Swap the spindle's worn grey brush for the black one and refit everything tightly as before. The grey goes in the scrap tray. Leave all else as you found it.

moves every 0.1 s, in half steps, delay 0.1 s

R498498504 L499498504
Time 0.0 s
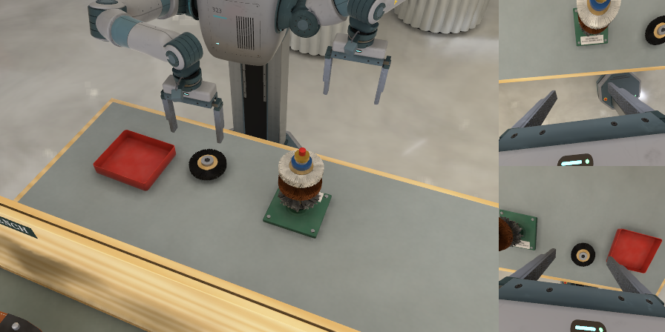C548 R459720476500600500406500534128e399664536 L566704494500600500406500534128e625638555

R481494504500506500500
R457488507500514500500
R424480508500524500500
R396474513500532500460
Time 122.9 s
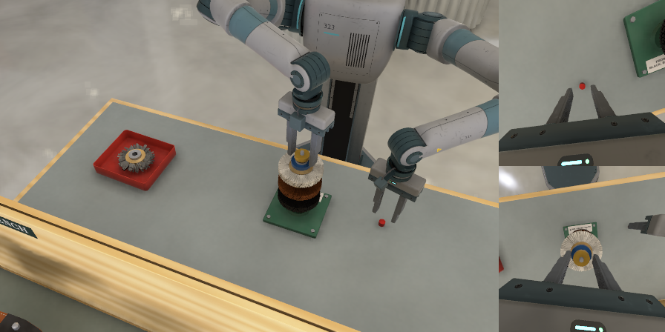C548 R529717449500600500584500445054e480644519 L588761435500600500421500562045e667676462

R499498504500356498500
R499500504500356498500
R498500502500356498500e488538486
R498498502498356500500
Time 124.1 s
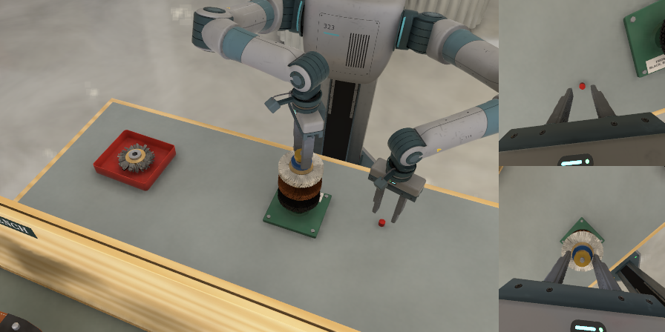C548 R529717449500600500469500595054e474660514 L588761435500600500421500562045e667676462

R498498502500356500500
R498500502500356500500e501524490
R500498502500356500500
R499498504498356500500
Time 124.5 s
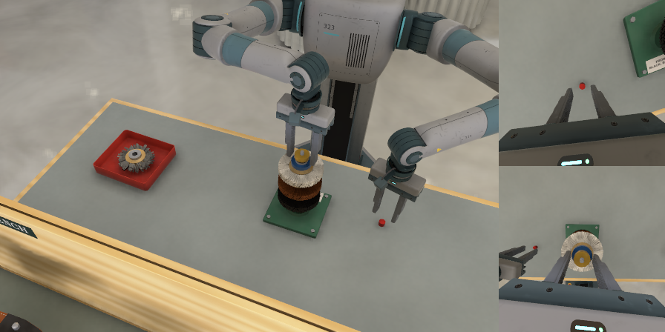C548 R529717449500600500409500542054e473664512 L588761435500600501421500562045e667676462

R499498504498380500500
R497498504498424500500
hold
hold
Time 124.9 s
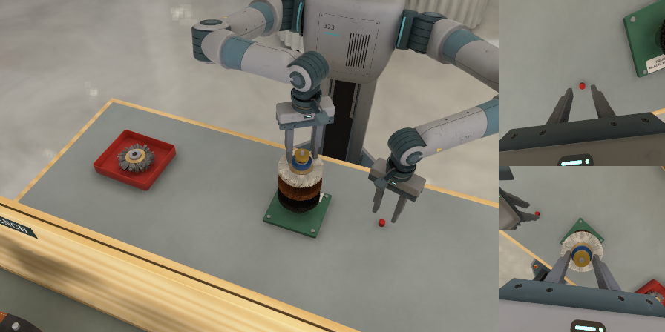C548 R529717449501600500402500481054e473667511 L588761435500600501421500562045e667676462

hold
hold
R500500502500500500460
R500500502500500500460
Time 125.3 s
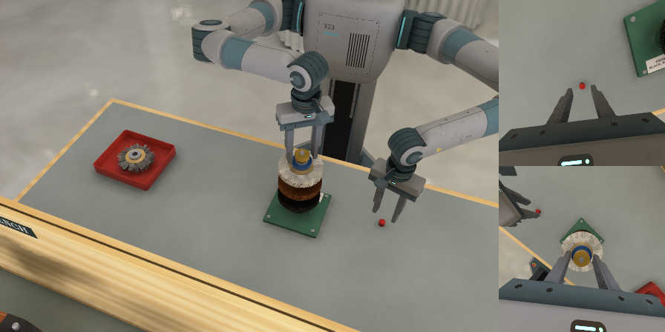C548 R529717449500600500402500479049e473667511 L588761435500600501421500562045e667676462

R498498502500500500464
hold
R498498502500502500500
R498498502500516500500
R500498502500538500500
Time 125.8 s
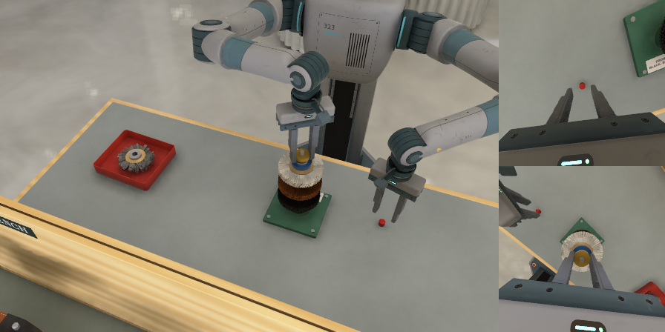C548 R529717449500600500402500479036e473667511 L588761435500600500421500562045e667676462

R500498502500576500500
R500498502500608500500e506482503
R500498502500632500500
R500498502500640500500
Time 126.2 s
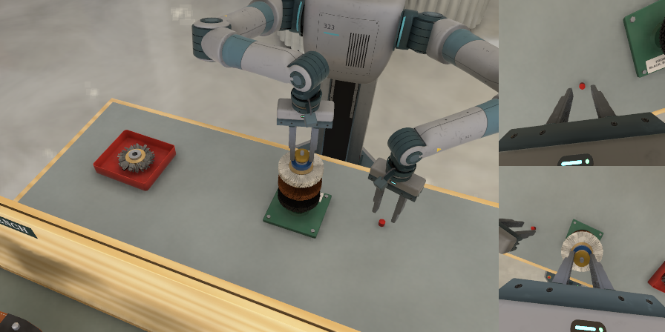C548 R529717449500600500403500522036e473666512 L588761435500600501421500562045e667676462

R500498502502644500500
R500498502502644500500
R500498502500644500500e509476505
R500498502500644500500
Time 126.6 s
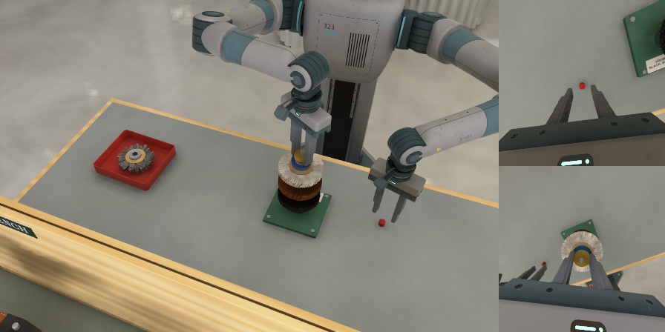C548 R529717450500600500449500586036e473662513 L588761435500600500421500562045e667676462

R500498502500644500500
R500498502500644500500
R500498502500644500500e511474506
R500498502500646500500
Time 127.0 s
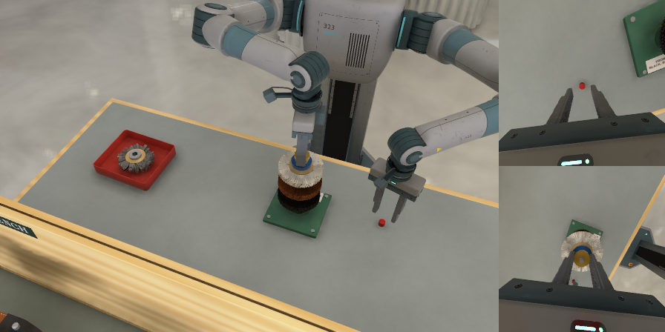C548 R529717450500600500528500596036e474658514 L588761435500600500421500562045e667676462

R500498502500646500500
R500498502500646498500
R500498502500644498500e517468506
R500498500500644498500
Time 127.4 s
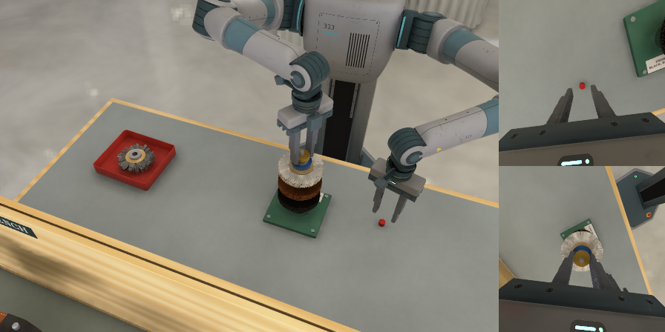C548 R529717450500600500590500544036e475653516 L588761435500600500421500562045e667676462

R500498500500644498500
R500498500500644500500
R500496500500644500500
R500496500500644500500
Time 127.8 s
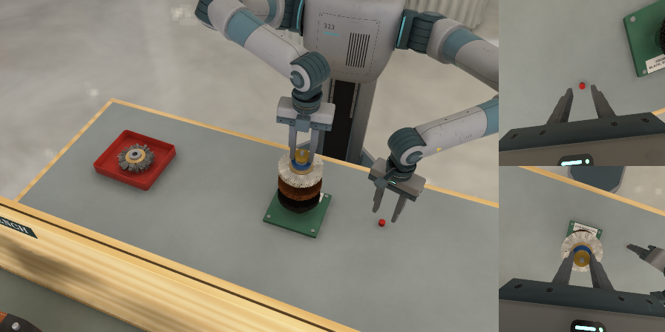C548 R529717450500600500593500464036e478647518 L588761435500600500421500562045e667676462

R500496500500644500500e527464512
R498496502500644500500
R498496502500646500500
R498496502500646500500
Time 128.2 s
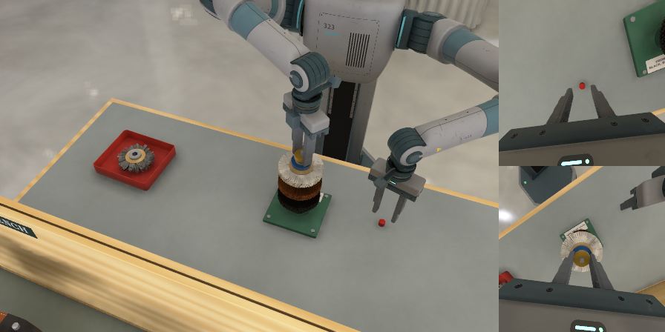C548 R529717450500600500538500407036e482641520 L588761435500600501421500562045e667676462

R498496502500644500500
R498496502500636500500
R498496502500598500500
R498496502500554500500
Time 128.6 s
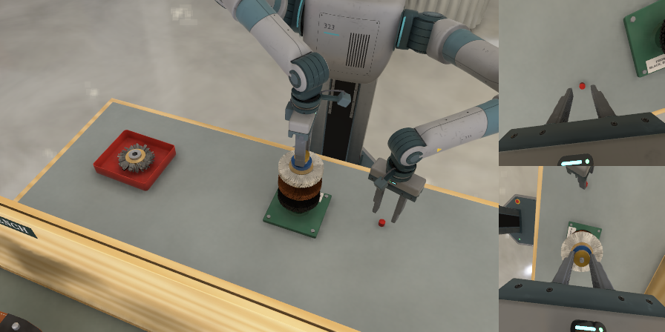C548 R529717450500600500459500409036e487634522 L588761435500600501421500562045e667676462

R498496502500520500500
hold
hold
hold
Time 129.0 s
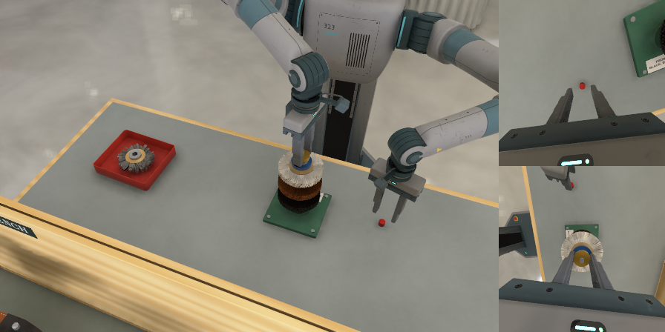C548 R529717450500600500446500416036e489633523 L588761435500600501421500562045e667676462

R498496502500500500518
hold
hold
hold
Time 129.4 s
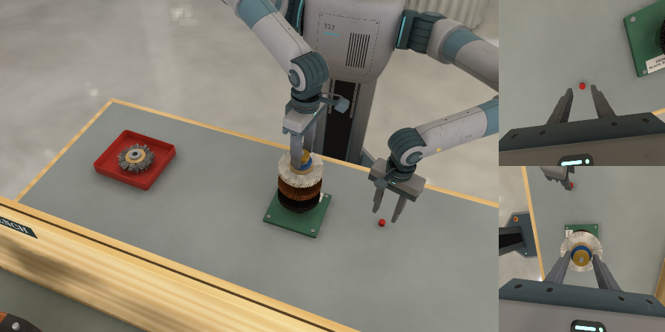C548 R529717449500600500445500416054e489632523 L588761435500600501421500562045e667676462

R499500504500490500500 L499510504
R499500504500474500500 L497534504
R499500504498446500500 L497554506
R500500502498414500500 L497562504
R498500502498388500500 L499552504
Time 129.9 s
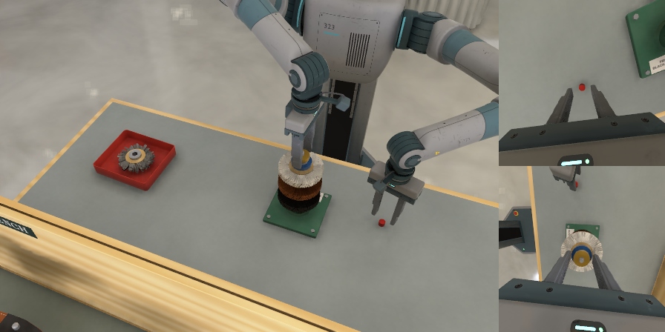C548 R529717449500600500456500410054e488634523 L588765435500600500421500562045e666679462

R497498504500374500500e476538483
R497498504500370500500 L499512504
R499498504500368500500
R499498504500368500500 L500498502498500500460
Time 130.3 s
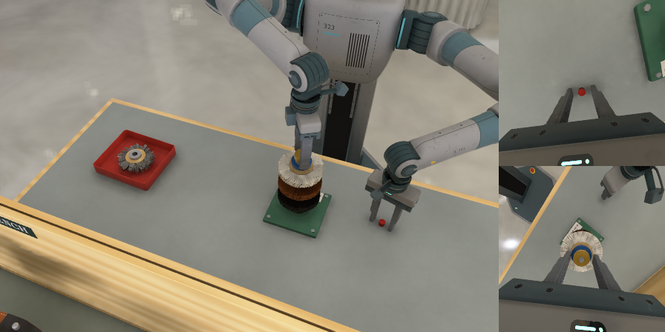C548 R529717449500600500521500402054e483639521 L588772435500600501421500562045e666683461

R500498502498368500500 L500498502500500500460
R498498502498368500500 L500498502500500500473
R498500502500368500500
R500498502500368500500e488536484
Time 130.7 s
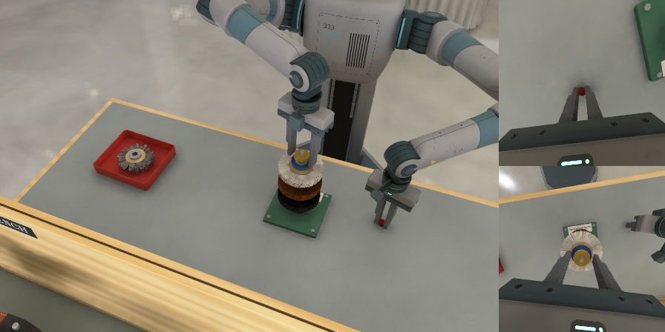C548 R529717449500600500582500443054e479645519 L588772435500600500421500562016e666683461

R499500504500368500500
R499498504500368500500 L500480502
R499500504500368500500 L498448502e497472504
R497498504500368500500 L498410502e499454508
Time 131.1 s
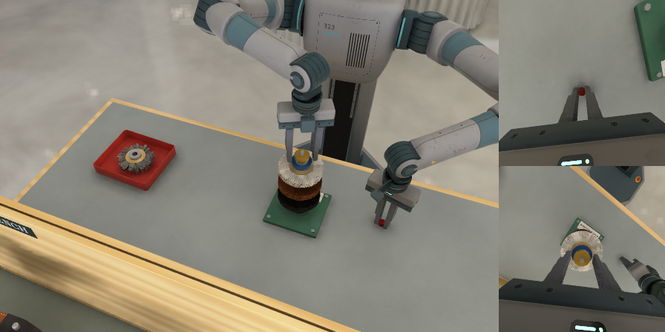C548 R529718449500600500599500515054e476650517 L588772435500600501421500562016e666682461

R499498504500368500500 L498380502e500440512
R497498504500368500500 L500362502e504434517
R500498502500368498500 L500354502e498436516
R500498502500368498500 L500352502e496434518
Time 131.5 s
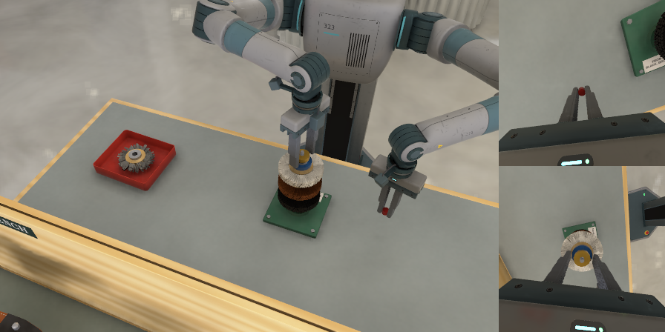C548 R529717449500600500561500579054e475655515 L588755435500600500421500562016e667673463

R500498502500366500500 L497352504e492436517
R497498504498390500500 L498352502e487434518
R499498504500430500500 L499352504e483434520
L499360504
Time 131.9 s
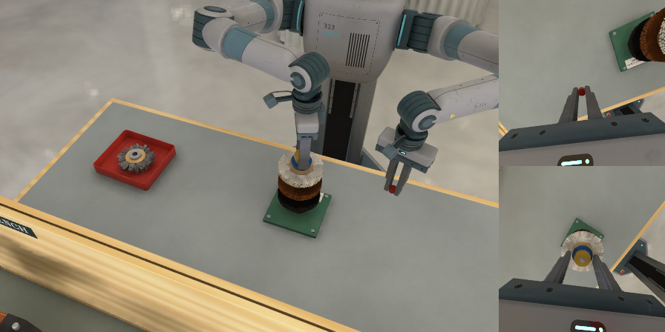C548 R529717449500600500492500600054e474660514 L588731435500600500421499562016e667662466

R500498502500490500500 L499374504
R500498502 L499404504
L500444502
hold
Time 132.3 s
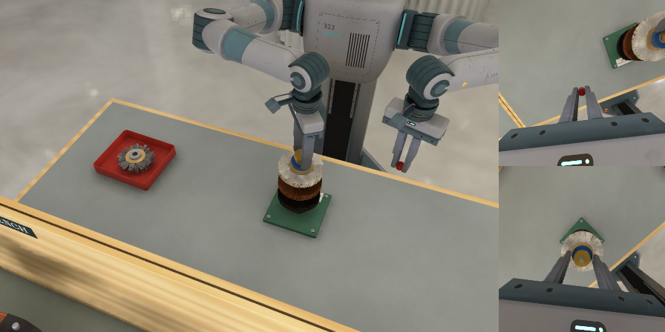C548 R529717449500600500478500598054e474660513 L588710435500600500421499562016e665653470

hold
hold
L499498504
R499498504500500500460
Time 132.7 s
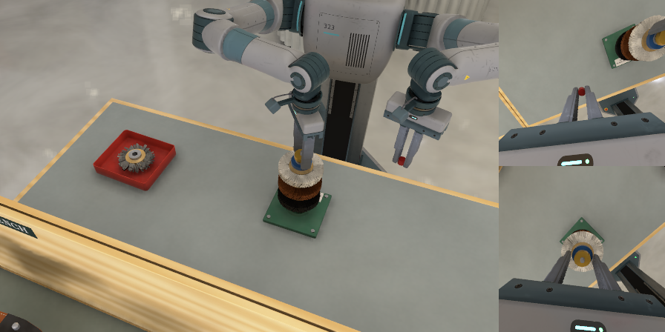C548 R529718449500600500478500598054e474660513 L588707435500600501421500562016e664652470

R497498504500500500460
R497498504500500500460
hold
R500498502500504500500
R500498502500518500500
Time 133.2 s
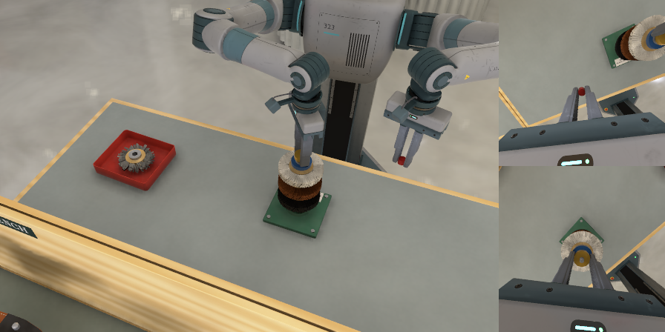C548 R529717450500600500478500598036e474660513 L588707435500600500421500562016e664652470

R500498502500538500500
R500498502500572500500
R500498502500604500500e507480505
R500498502500626500500
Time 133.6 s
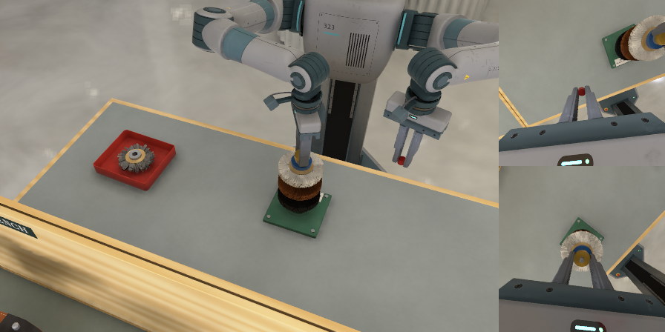C548 R529717450500600500496500600036e474660514 L588707435500600500421500562016e664652470

R498498502500636500500
R498498502500638500500
R498498502500638500500
R500498502500638500500e515470508
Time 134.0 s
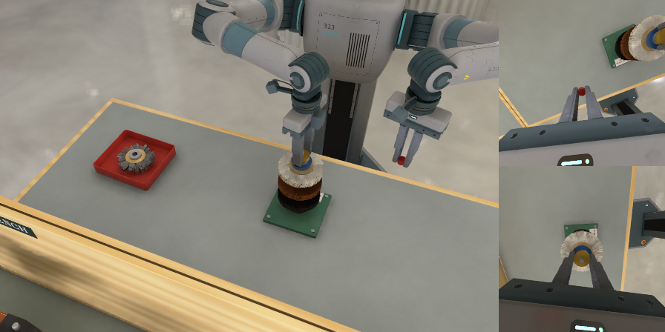C548 R529718450500600500565500576036e475655515 L588707435500600500421500562016e664652470

R500498502500640500500
R500498502500640500500
R500498502500640500500
R500498502500638500500
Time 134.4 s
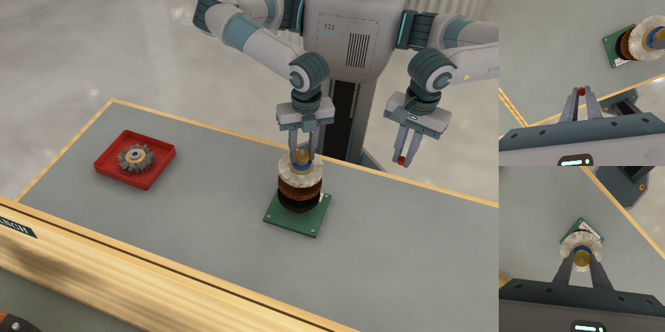C548 R529718450500600500600500508036e477650517 L588707435500600501421500562016e664652470

R500498502500638500500e523466507
R500498502500638500500
R500498502500640500500
R500496502500640500500 L500498502
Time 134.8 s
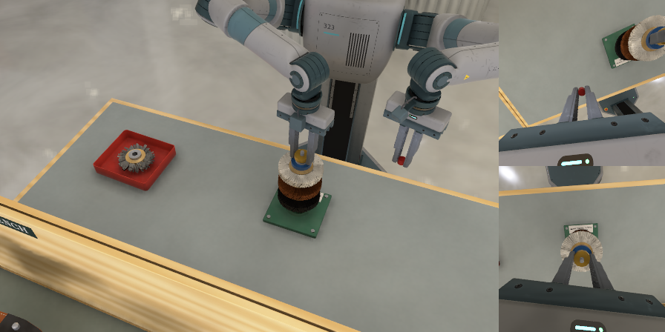C548 R529718450500600500576500435036e479644519 L588707435500600500421500562016e664652470

R500496502500632500500
R500496502500596500500
hold
R498496502500524500500
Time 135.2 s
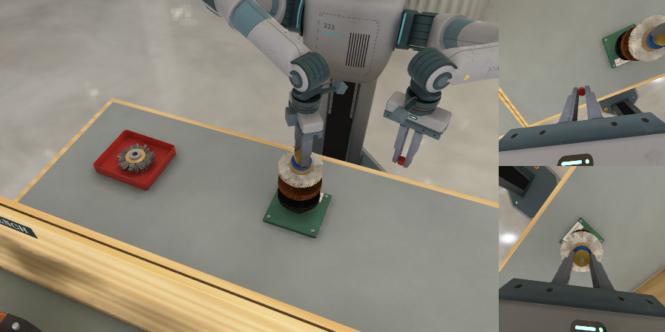C548 R529718450500600500514500401038e483638521 L588707435500600501421500562016e664652470

hold
hold
hold
R498496502500504500522
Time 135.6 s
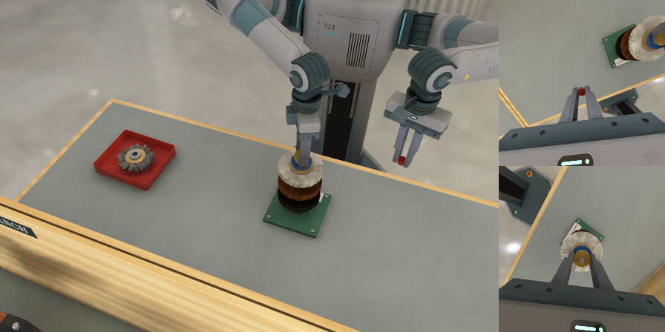C548 R529718450500600500506500400038e484638521 L588707435500600501421500562016e664652470

hold
hold
hold
hold
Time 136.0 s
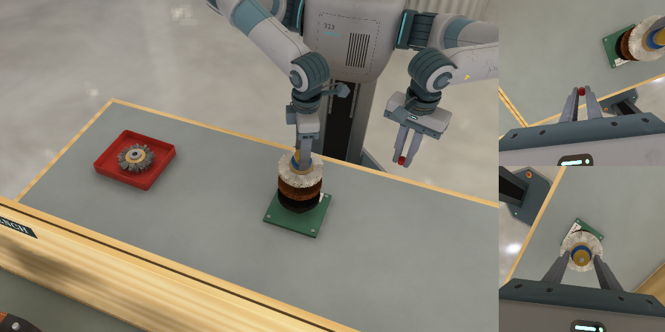C548 R529717449500600500505500400060e484638521 L588707435500600501421500562016e664652470

hold
R500480502
R500444502
R479422503498494500540 L485498506
R443426506498482500540 L458496514
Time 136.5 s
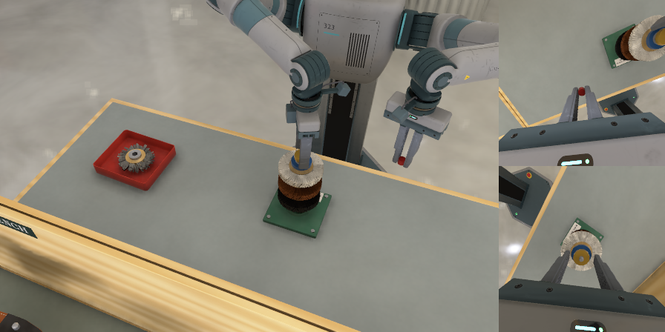C548 R529715449500600500504500400060e484637521 L588707435500600501421500562016e664652470

R402450511500472500540 L426494522e435488489
R371476511500462498529e429516529 L395494528e411482488
R357492511500458498500 L381496532e399482488
R357498511500456500500 L374496533e390486489
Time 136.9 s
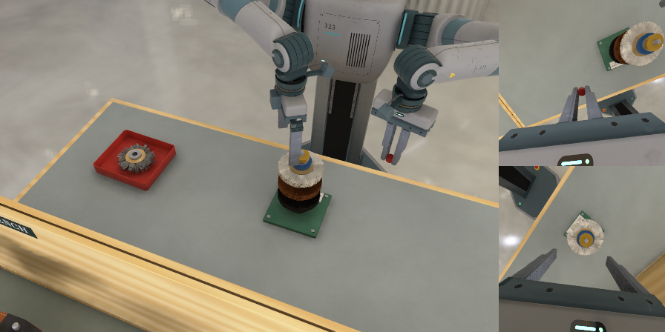C548 R517705450500600500517500401128e477636526 L579707437500600501421500562016e656650469

R359498511500456502500 L376494535e388490493
R361498511500456502500 L376494535e383492496
R359498511500458502500 L376494533e383494502
R359500511500458500500 L374494533e380498506
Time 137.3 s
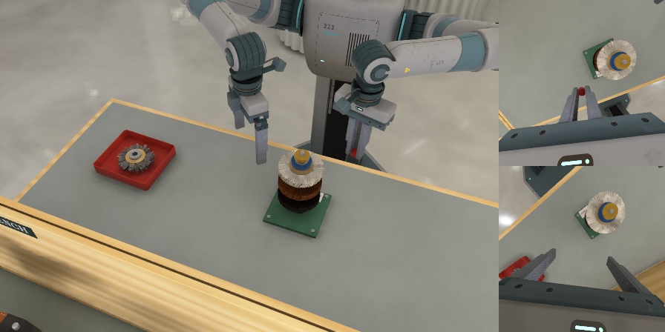C548 R493705451500600500542500409128e464640532 L558706442501600501421500562016e638647468

R365500510500460500500 L376496533e379500512
R380498510500462500500 L382496534
R410498508500470502500 L403504527
R449498507 L439516518
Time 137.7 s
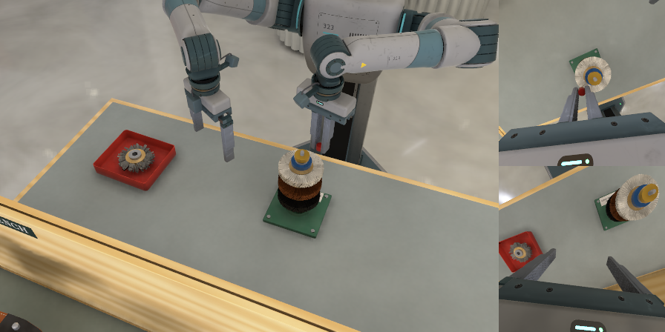C548 R471705453501600500562499421128e455645536 L537706448501600501421500562016e619646470

L473522508
L495516503
hold
hold
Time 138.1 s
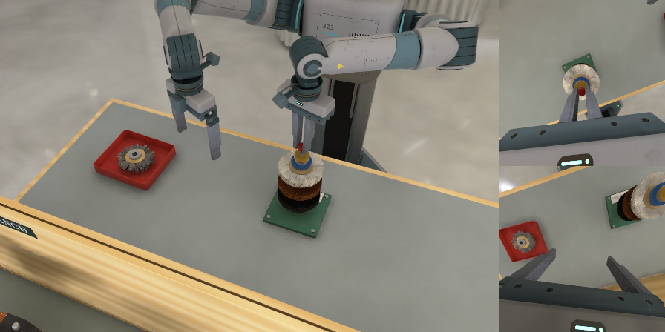C548 R464705453500600500568500426128e452646538 L529709450500600500421500562016e612648470

hold
hold
hold
R506498501 L504500501
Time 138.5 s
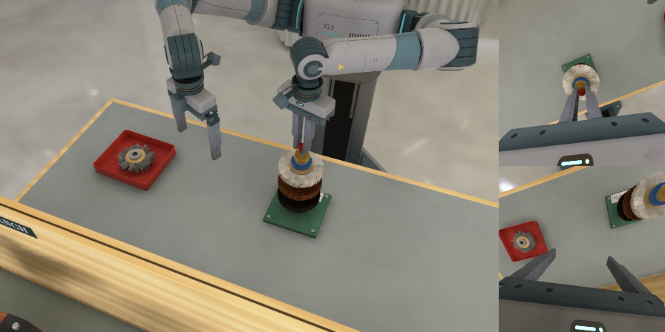C548 R464705453500600500567500426128e452646538 L529709450500600500421500562016e612648470

R506498499 L506500499
hold
hold
R504496503
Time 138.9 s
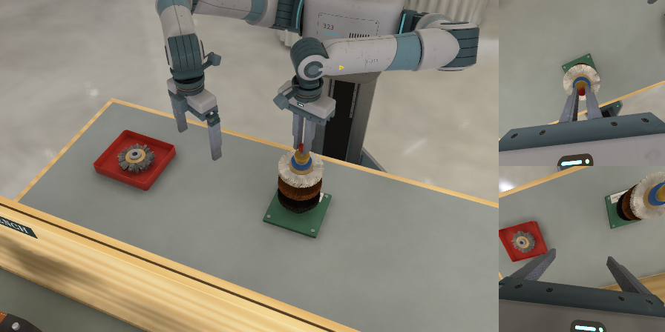C548 R464705453500600500567500426128e453646537 L529709450500600500421500562016e612648470

R504496503
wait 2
L504502503
L504508503
L503512505
L504514503
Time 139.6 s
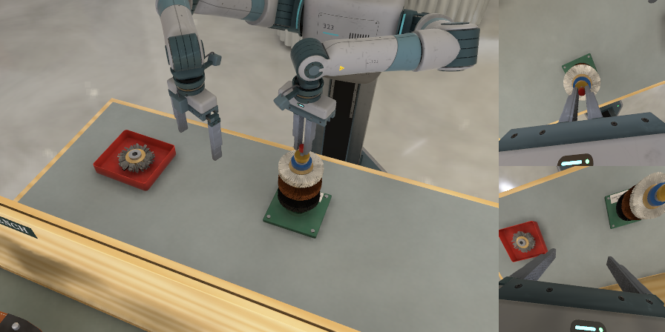C548 R464705453500600500567500426128e453646537 L529710450500600500421500562016e612649470

L502510502
hold
hold
hold
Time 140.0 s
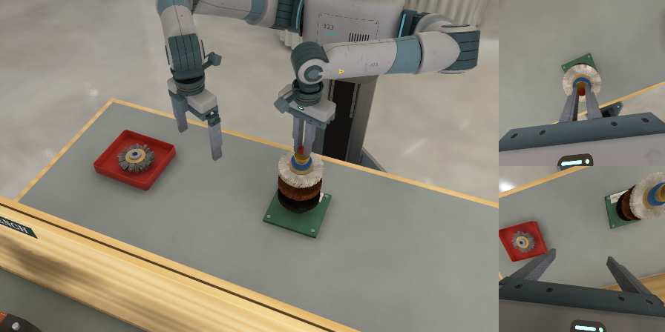C548 R464705453500600500567500426128e453646537 L529712450500600500421500562016e612650469

L504506503
L504514503
L504520503
L502522500
hold
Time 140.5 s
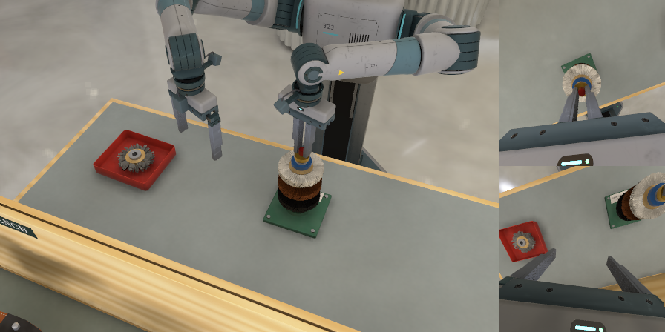C548 R464705453500600500567500426128e453646537 L529713450500600500421500562016e613650469

L502522502
hold
hold
hold
L502508502e496500501
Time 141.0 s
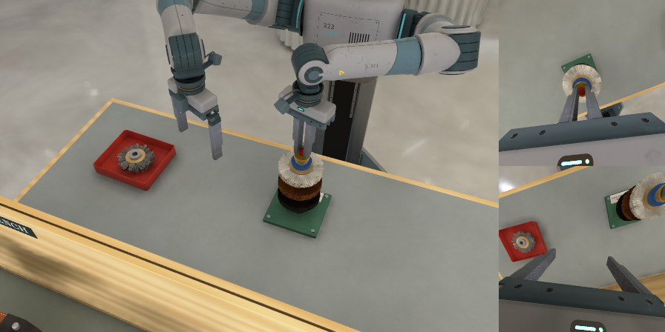C548 R465705453500600500567500426128e453647537 L529713450500600500421500562016e613650469

L502496502
L502494502
hold
hold
